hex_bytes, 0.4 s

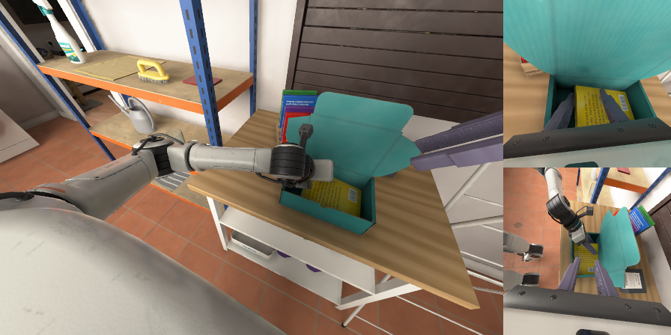R 283 182 210, -38 81 45, 59 -16 79, 35. L 205 404 357, 53 70 49, 84 -36 -40, 62. Base. Camera 450, 0 72 70, 100 0 0

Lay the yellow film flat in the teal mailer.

800800800800800800BA17977B4874A0A7F99DA850800800800
